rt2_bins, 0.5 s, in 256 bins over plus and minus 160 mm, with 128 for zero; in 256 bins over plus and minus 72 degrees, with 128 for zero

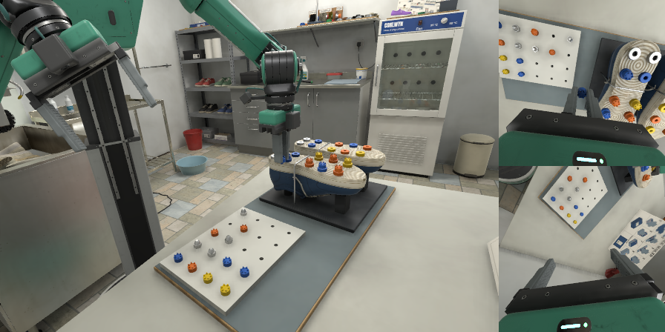R 517 13 365, 31 36 -88, 14 90 42, 110. L 430 365 201, 0 0 -100, -37 93 0, 17. Base. Camera 952 9 439, -82 42 -38, 48 88 -7

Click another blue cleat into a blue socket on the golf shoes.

0 128 128 128 128 128 128 0 71 199 137 128 128 128 254 128 128 128
